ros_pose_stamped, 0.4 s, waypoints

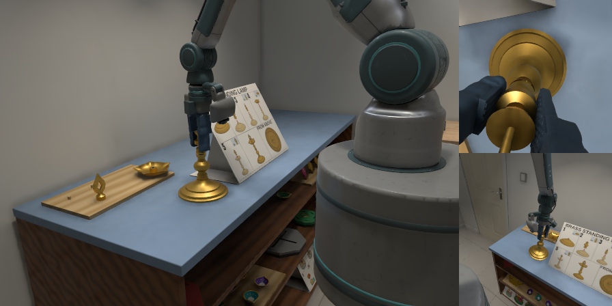R 548 13 149, 1 -1 -100, -96 27 -1, 31. Base. Camera -177 711 439, 64 -71 -30, -75 -66 -3
pose: {position: {x: 0.5479, y: 0.0129, z: 0.1487}, orientation: {x: -0.603, y: 0.798, z: -0.004, w: 0.000}}
gripper: {position: 0.0308}
base: {forward: 0.0000, left: 0.0000, turn_left: 0.000}

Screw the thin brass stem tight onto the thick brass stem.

pose: {position: {x: 0.5572, y: 0.0248, z: 0.1484}, orientation: {x: -0.186, y: 0.983, z: 0.000, w: 0.001}}
gripper: {position: 0.0278}
base: {forward: 0.0000, left: 0.0005, turn_left: 0.000}
